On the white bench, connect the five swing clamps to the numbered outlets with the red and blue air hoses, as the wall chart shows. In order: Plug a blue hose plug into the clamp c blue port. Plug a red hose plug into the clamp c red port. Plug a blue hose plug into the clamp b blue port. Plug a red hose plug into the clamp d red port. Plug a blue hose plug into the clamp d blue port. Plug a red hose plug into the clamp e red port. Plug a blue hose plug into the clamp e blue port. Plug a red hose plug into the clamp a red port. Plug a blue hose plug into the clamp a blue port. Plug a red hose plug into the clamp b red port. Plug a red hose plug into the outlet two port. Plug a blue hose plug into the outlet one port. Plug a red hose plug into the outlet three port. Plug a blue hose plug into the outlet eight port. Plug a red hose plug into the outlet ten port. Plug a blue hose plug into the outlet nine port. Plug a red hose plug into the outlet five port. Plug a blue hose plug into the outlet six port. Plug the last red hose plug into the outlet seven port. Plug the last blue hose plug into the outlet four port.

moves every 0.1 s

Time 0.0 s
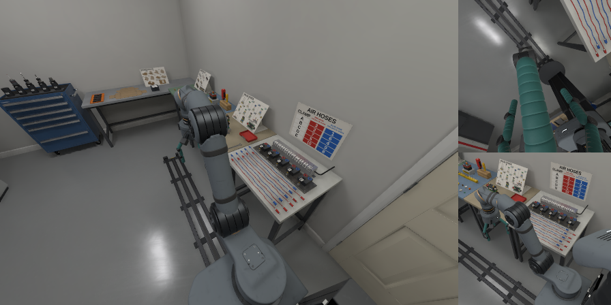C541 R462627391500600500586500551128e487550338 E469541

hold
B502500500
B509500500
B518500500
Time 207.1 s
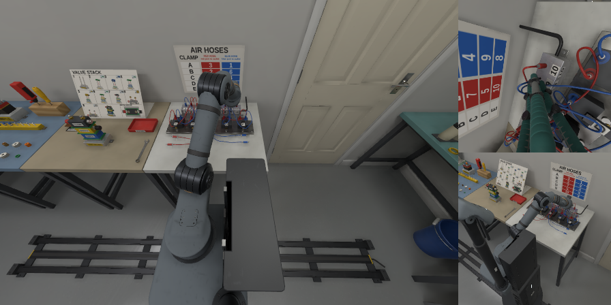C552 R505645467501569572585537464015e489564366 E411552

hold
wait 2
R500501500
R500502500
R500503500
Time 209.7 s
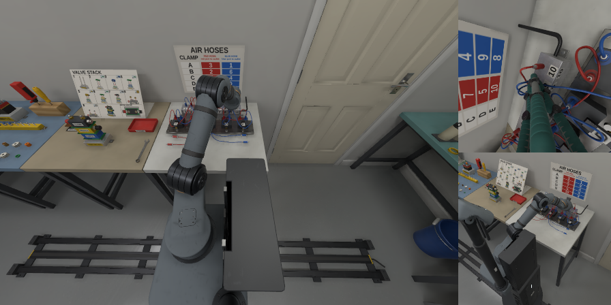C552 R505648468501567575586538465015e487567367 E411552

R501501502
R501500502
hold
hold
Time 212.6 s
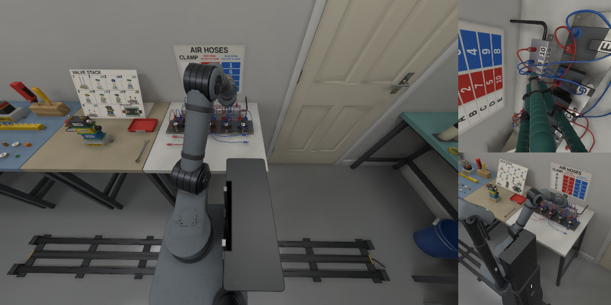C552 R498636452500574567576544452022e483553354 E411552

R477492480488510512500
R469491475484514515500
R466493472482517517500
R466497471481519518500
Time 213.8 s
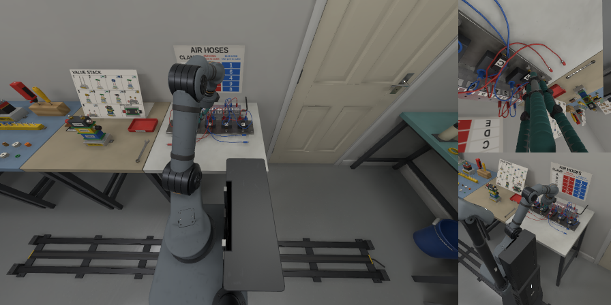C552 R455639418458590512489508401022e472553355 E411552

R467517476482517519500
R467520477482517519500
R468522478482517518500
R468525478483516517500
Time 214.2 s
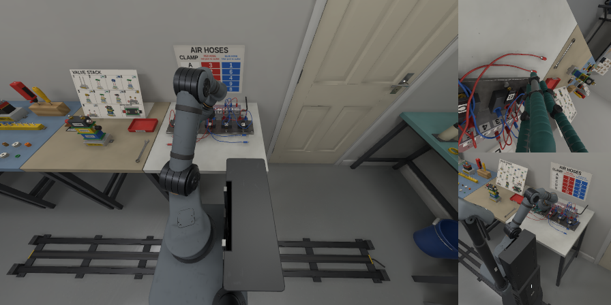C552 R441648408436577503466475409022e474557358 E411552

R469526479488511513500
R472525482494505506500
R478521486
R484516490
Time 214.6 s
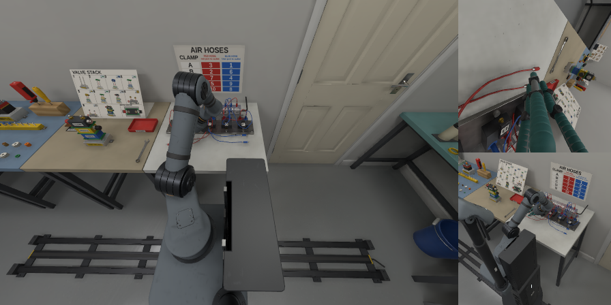C552 R430658401430571502462465414022e471561362 E411552

R492509495
R498503498
R500500500
hold
R500500500500500500500
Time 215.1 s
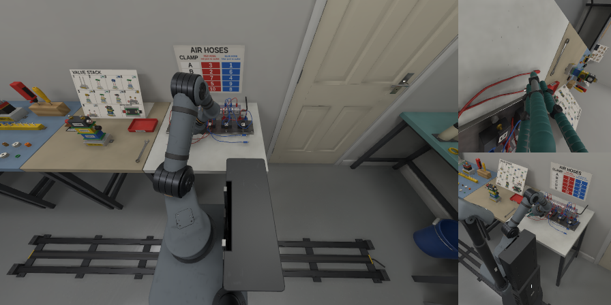C552 R428659400430571502462465414022e470562362 E411552

R500500500
R495502500
R481507501
R469512501500500501500
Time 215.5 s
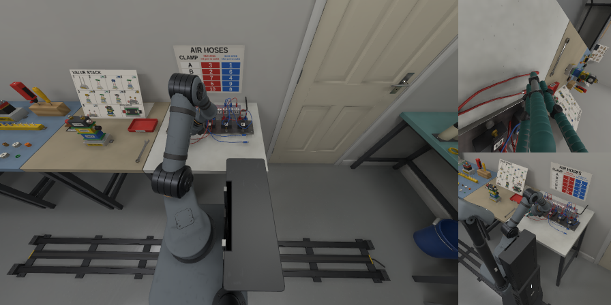C552 R423661400429571502462465414022e467563363 E411552

R471515501
R481514501501501500500
R492512501
R498509500
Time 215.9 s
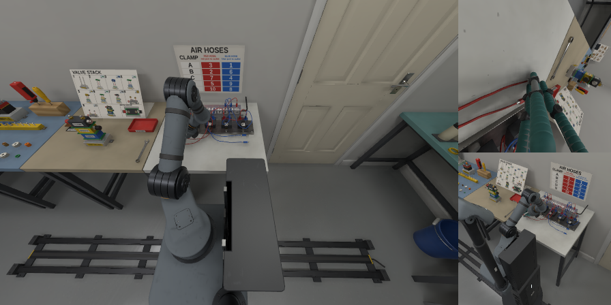C552 R416667401429571503462465414022e462567365 E411552

hold
R500502500
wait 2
R499502500500500500490
R499502500500500500490
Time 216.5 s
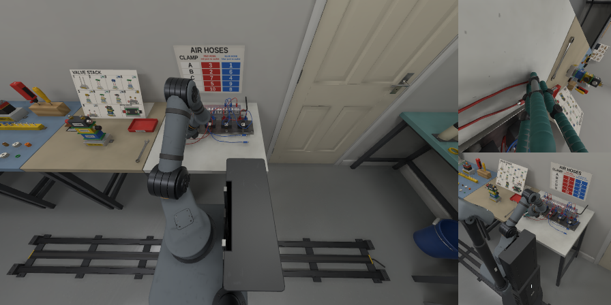C552 R415668401429570503462465414020e462567366 E411552

R499502500500500500490
R499501501500500500482
hold
hold
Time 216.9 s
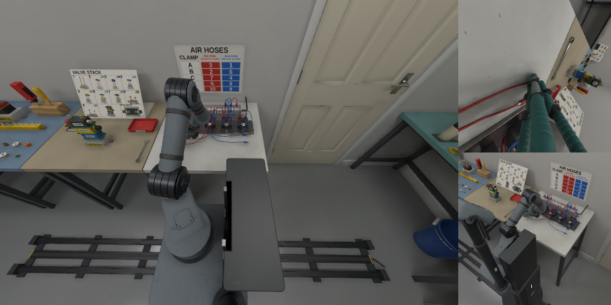C552 R415668401429570502462465414015e462567366 E411552

hold
hold
R500490500
R501478501501499499500
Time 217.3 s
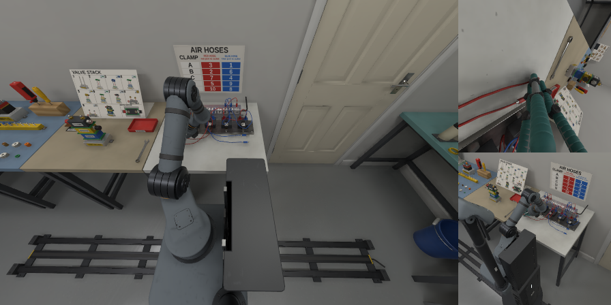C552 R416665401429570503462465414015e462566364 E411552

R505469506505495494500
R508465512510489489500
R513466519514485485500
R517469524517483483500
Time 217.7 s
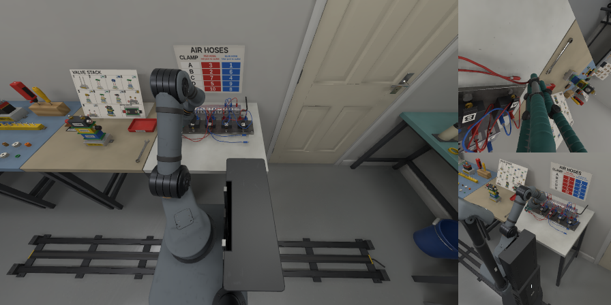C552 R420650407442582504473486405015e458557357 E411552

R521472528518482482500
R522474529519482481500
R522476529519482481500
R522477530519482481500
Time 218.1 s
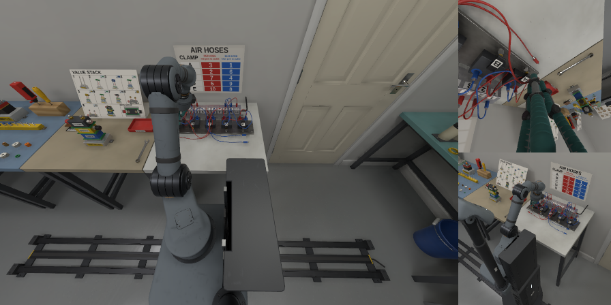C552 R430639419465592516501518402015e455552352 E411552

R523480531518482481500
R525483533519482481500
R526486533519482481500e500496496
R527489534519482481500
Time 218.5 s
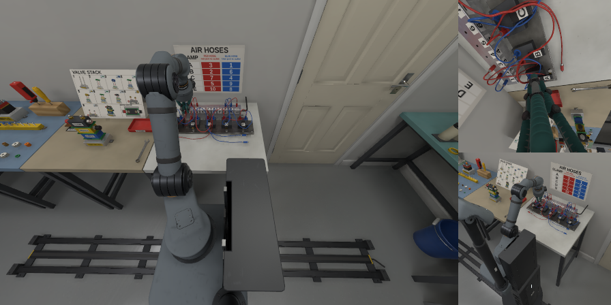C552 R441632433485593535536538415015e454551350 E411552

R528492535519482481500
R528494535519482481500
R529497535519482481500
R530501536519482481500
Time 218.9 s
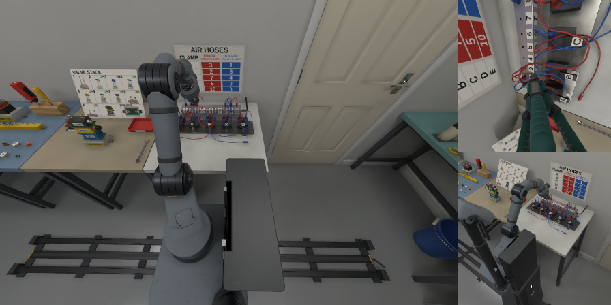C552 R453629449497582557568543441015e455551350 E411552

R531506538519483482500
R531511539517484483500
R527518534510490490500
R521524526504497497500
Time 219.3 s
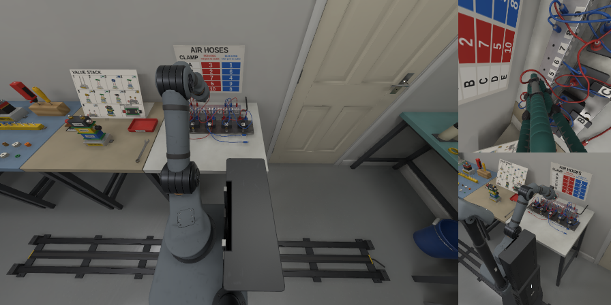C552 R465635464501570571585537463015e462555358 E411552

R512524516
R504520507501500500500
R501511502
R501504500
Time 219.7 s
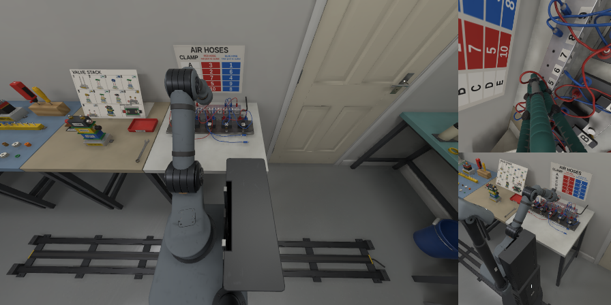C552 R467642468501569572586537464015e465560364 E411552

hold
hold
hold
R500503500
R500505500
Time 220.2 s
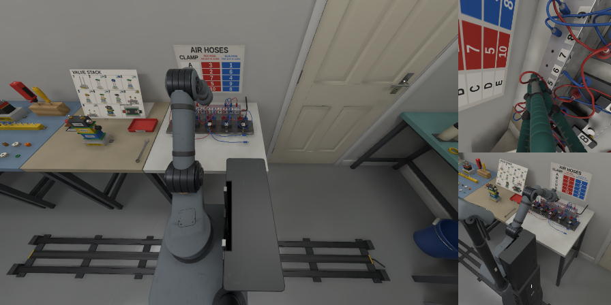C552 R467643468501569572586537464015e465560364 E411552

R500506500500500501500
R500506499
R501506499
R499505500
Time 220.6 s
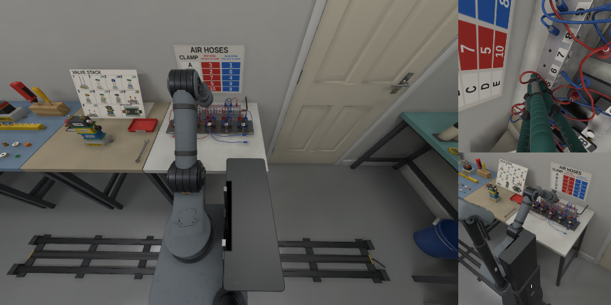C552 R467645467500569572585538464015e466561365 E411552

R500506500
R500506500
R500507500
R500509500
